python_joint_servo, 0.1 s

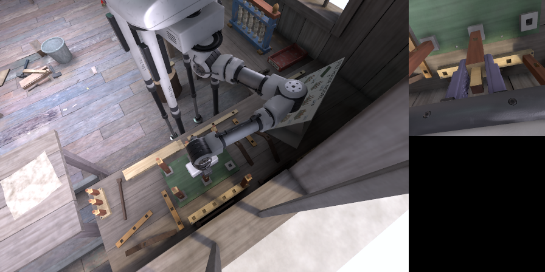R joints -16 95 86 121 -96 -91 -95, 539 -288 208, 0 1 -100, 16 99 1, 23. Torso joints 670. Base. Camera 721 -387 956, -36 24 -90, 66 75 -6
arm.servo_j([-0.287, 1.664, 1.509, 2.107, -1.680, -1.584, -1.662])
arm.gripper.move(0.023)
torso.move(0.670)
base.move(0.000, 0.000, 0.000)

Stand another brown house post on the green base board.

arm.servo_j([-0.287, 1.664, 1.512, 2.106, -1.678, -1.581, -1.660])
arm.gripper.move(0.000)
